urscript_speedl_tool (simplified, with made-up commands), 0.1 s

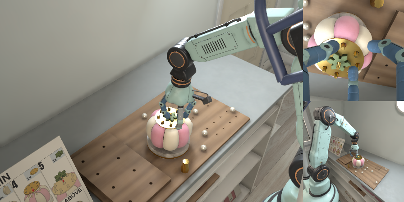R 102 794 844, 0 100 0, -84 0 -54, 49, tips 0 -33 147, 28 16 147, -28 16 147. Base. Camera 970, 1 65 76, 100 -2 0

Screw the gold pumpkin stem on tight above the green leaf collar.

speedl(in_tool([0.176, 0.064, 0.072, -0.01, 0.00, -1.42]), a=5)
rq_move(166)
set_thumb([0.000, 0.000, 0.000])
set_index([0.000, 0.000, 0.000])
set_middle([0.000, 0.000, 0.000])
set_base([0.000, 0.000, 0.00])
